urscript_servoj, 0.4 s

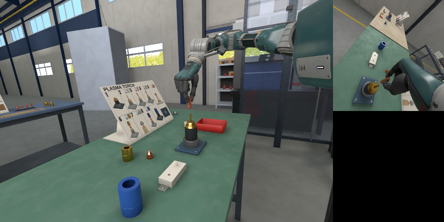R joints 109 58 -112 126 88 -43 11, 444 -74 1068, 1 0 -100, 54 84 1, 2, tips 15 35 124, 16 59 125, 7 44 65, -10 41 58, -22 41 53. Torso joints 758. Base. Camera 395 531 1176, 22 -94 -24, -97 -21 -6
servoj([1.9082, 1.0185, -1.9465, 2.1938, 1.5398, -0.7582, 0.1920])
rq_move(250)
set_thumb([0.015, 0.035, 0.124])
set_index([0.016, 0.059, 0.125])
set_middle([0.007, 0.044, 0.065])
set_ring([-0.010, 0.041, 0.058])
set_little([-0.022, 0.041, 0.053])
set_torso([0.758])
set_base([0.000, 0.000, 0.0000])

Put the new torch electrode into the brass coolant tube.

servoj([1.9282, 1.0238, -1.9718, 2.1913, 1.5594, -0.7586, 0.1712])
rq_move(255)
set_thumb([0.016, 0.040, 0.122])
set_index([0.017, 0.053, 0.123])
set_little([-0.021, 0.041, 0.053])
